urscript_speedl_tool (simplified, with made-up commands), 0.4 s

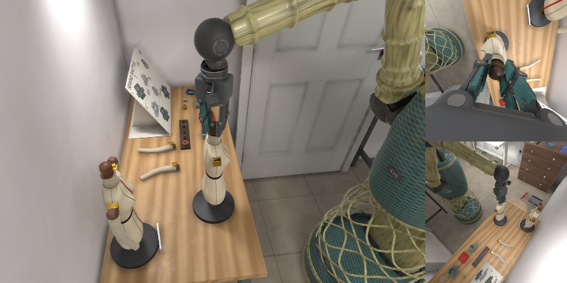R 5 464 579, 0 100 0, -93 0 36, 26. Base. Camera 1614, 0 67 74, 100 0 0

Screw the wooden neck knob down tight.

speedl(in_tool([-0.001, 0.000, -0.001, -0.01, -0.01, 1.07]), a=5)
rq_move(168)
set_base([0.000, 0.000, 0.000])
